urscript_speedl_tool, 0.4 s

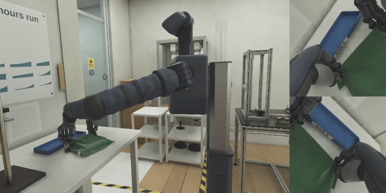R -327 374 1104, 0 100 0, -95 0 31, 0, tips 19 51 120, 22 60 127, 5 38 120, -12 50 119, -28 49 109. L -414 373 976, 0 100 0, 64 0 -77, 0, tips 18 -43 124, 21 -55 127, 5 -41 122, -12 -45 120, -28 -49 109. Base. Camera 421, -1 14 99, 100 4 0

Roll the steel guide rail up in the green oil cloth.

speedl(in_tool([0.004, 0.001, 0.005, 0.00, 0.00, 0.00]), a=5) # right
rq_move(255) # right
set_thumb([0.000, 0.000, 0.000]) # right
set_index([0.000, 0.000, 0.000]) # right
set_middle([0.000, 0.000, 0.000]) # right
set_ring([0.000, 0.000, 0.000]) # right
set_little([0.000, 0.000, 0.000]) # right
speedl(in_tool([-0.005, 0.003, 0.008, 0.00, 0.00, 0.00]), a=5) # left
rq_move(255) # left
set_thumb([0.000, 0.003, 0.002]) # left
set_index([0.000, -0.003, 0.000]) # left
set_middle([0.000, 0.000, 0.000]) # left
set_ring([0.000, 0.000, 0.000]) # left
set_little([0.000, 0.000, 0.000]) # left
set_base([0.000, 0.000, 0.000])
